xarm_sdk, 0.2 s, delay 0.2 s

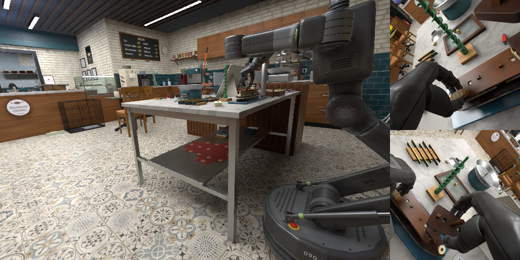R 460 -232 1012, 0 0 -100, 94 34 0, 45, tips 15 15 124, 24 75 125, 6 76 125, -10 42 56, -22 42 51. L 447 -75 901, 3 1 -100, -100 -4 -3, 12, tips 15 -31 124, 24 -58 126, 6 -58 125, -10 -43 55, -22 -41 51. Base. Camera 25 976 934, 61 -75 -27, -78 -62 -4
right.set_servo_cartesian([460.0, -231.8, 1011.6, -180.0, 0.2, 110.0])
right.set_gripper_position(401)
right.move_thumb(14.7, 15.0, 124.2)
right.move_index(23.9, 74.9, 124.9)
right.move_middle(5.6, 75.7, 125.4)
right.move_ring(-9.8, 42.4, 55.8)
right.move_little(-22.0, 41.6, 50.8)
left.set_servo_cartesian([446.7, -75.2, 900.6, -178.5, 0.5, -87.9])
left.set_gripper_position(110)
left.move_thumb(15.1, -30.7, 124.1)
left.move_index(24.0, -57.9, 125.6)
left.move_middle(6.3, -58.4, 125.4)
left.move_ring(-9.8, -42.8, 55.5)
left.move_little(-21.7, -41.5, 50.9)
base.move(0.0, 0.0, 0.0)

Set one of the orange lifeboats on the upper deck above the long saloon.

right.set_servo_cartesian([460.1, -231.6, 1011.8, -180.0, 0.2, 110.0])
right.set_gripper_position(272)
right.move_thumb(15.9, 28.0, 122.5)
right.move_index(23.3, 68.2, 123.7)
right.move_middle(5.4, 70.7, 124.3)
right.move_ring(-9.9, 41.9, 56.1)
right.move_little(-21.6, 41.6, 50.8)
left.set_servo_cartesian([447.5, -74.8, 893.5, -178.5, 0.4, -87.9])
left.set_gripper_position(0)
left.move_thumb(15.9, -41.2, 121.3)
left.move_index(23.0, -52.0, 123.3)
left.move_middle(6.1, -53.7, 123.6)
left.move_ring(-9.9, -43.0, 55.2)
left.move_little(-21.2, -41.0, 51.3)
base.move(0.0, 0.1, 0.0)
